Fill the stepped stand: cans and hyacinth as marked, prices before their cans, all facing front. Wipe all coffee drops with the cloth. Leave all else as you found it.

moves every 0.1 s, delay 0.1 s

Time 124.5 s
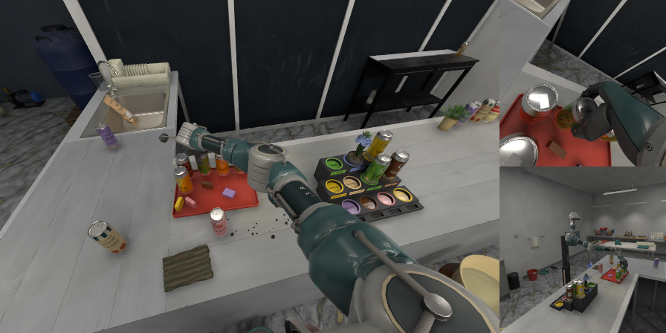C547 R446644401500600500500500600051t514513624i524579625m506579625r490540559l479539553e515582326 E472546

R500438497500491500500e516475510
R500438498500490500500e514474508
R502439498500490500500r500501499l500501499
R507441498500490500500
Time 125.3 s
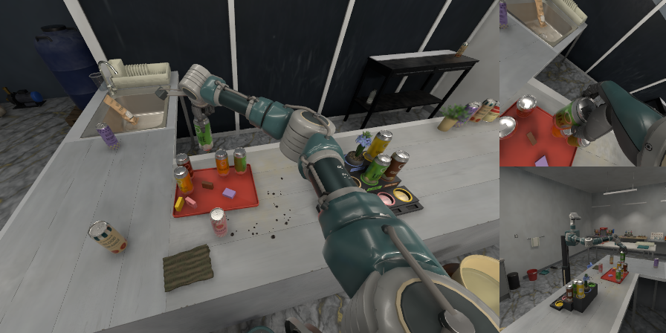C547 R457604401500600501474500597051t515513624i524580625m506579625r490542556l478542551e533568333 E472546

R558503495499490500500e558503493
R557505496499490500500e555503489
R557505496500490500500
R557506495500490500500
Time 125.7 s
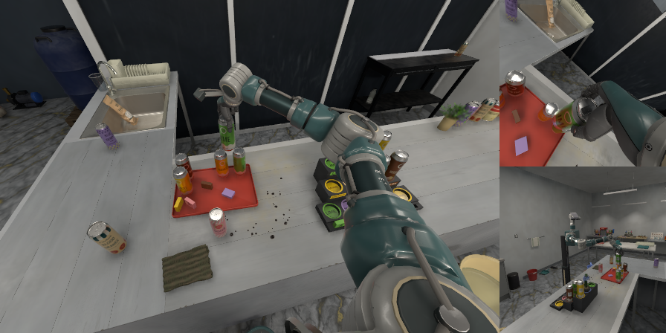C547 R480606400500600500461500592051t515513624i524580625m506579625r490542556l478542551e556568331 E472546

R558505495500490500500
R558505496500490500500
R558505496500490500500
R558506496500490500500
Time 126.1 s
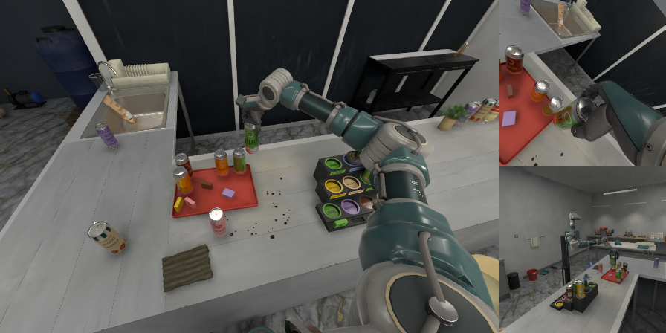C547 R507609400500600500446500584051t515513624i524580625m506579625r490542556l478542551e580569321 E472546

R557506496500490500500
R558505496500490500500
R558505496500490500500
R558505496500490499500
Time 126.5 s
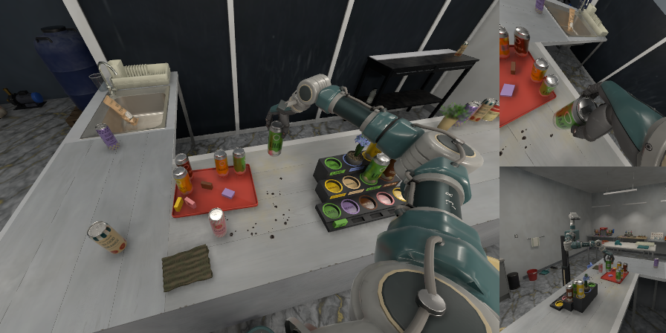C547 R531612399499600500435499576051t515513624i524580625m506579625r490542556l478542551e593568312 E472546

R557506495499490499500
R557505495499490499500
R558506496500490500500
R558505496500490500500
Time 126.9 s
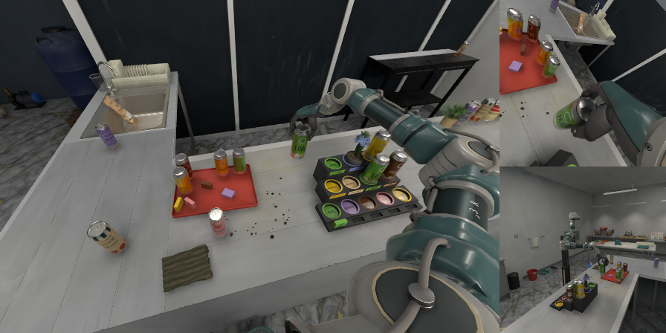C547 R552615399500600499426500567051t515513624i524580625m506579625r490542556l478542551e598567307 E472546

R558506495500490499500
R557505495500490499500e497501504
R553505495500490500500e492502509
R546504495500492500500
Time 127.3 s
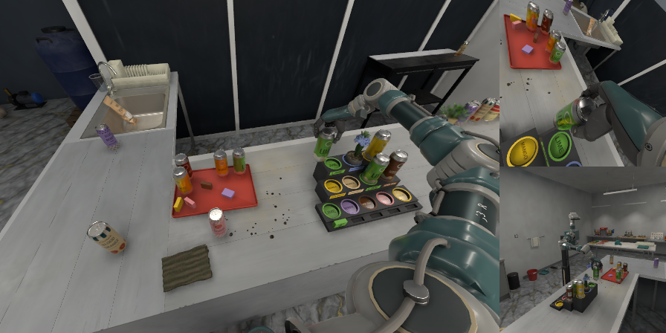C547 R578618398500600500417500555051t515513624i524580625m506579625r490542556l478542551e599566306 E472546

R536503495500495499500
R526502496500498499500
R513500496
hold
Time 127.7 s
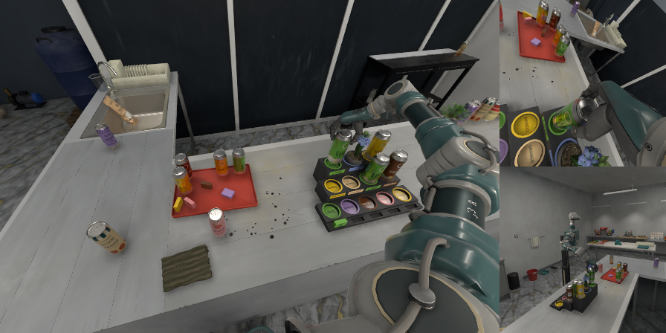C547 R590619398500600500414500551051t515513624i524579625m506579625r490542556l478542551e596567308 E472546

hold
hold
hold
hold
